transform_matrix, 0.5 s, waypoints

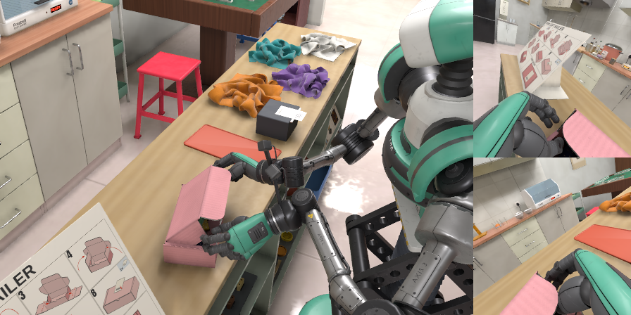R 529 -61 98, 82 27 -51, 33 -94 4, 0, tips 16 39 124, 24 55 126, 6 52 124, -10 43 56, -22 42 51. L 499 142 100, 74 -34 -58, -44 -90 -3, 22, tips 16 -28 124, 24 -65 125, 6 -66 125, -10 -40 66, -22 -40 59. Base. Camera 410 885 873, 5 -80 -59, -99 -10 5
right matrix: 0.466 0.334 0.819 0.529 0.198 -0.942 0.271 -0.061 0.862 0.036 -0.505 0.098; gripper: 0.000; thumb: 0.016 0.039 0.124; index: 0.024 0.055 0.126; middle: 0.006 0.052 0.124; ring: -0.010 0.043 0.056; little: -0.022 0.042 0.051
left matrix: 0.506 -0.440 0.742 0.499 -0.278 -0.897 -0.343 0.142 0.817 -0.033 -0.576 0.100; gripper: 0.022; thumb: 0.016 -0.028 0.124; index: 0.024 -0.065 0.125; middle: 0.006 -0.066 0.125; ring: -0.010 -0.040 0.066; little: -0.022 -0.040 0.059
base: 0.000 0.000 0.000

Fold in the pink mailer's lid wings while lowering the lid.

right matrix: 0.470 0.338 0.815 0.529 0.203 -0.940 0.272 -0.061 0.859 0.038 -0.511 0.095; thumb: 0.013 0.051 0.119; index: 0.022 0.044 0.121; middle: 0.006 0.050 0.123; ring: -0.011 0.043 0.055
left matrix: 0.527 -0.519 0.674 0.507 -0.360 -0.854 -0.376 0.187 0.770 -0.045 -0.636 0.137; gripper: 0.051; thumb: 0.015 -0.012 0.124; index: 0.024 -0.081 0.125; middle: 0.006 -0.082 0.125; little: -0.021 -0.039 0.060
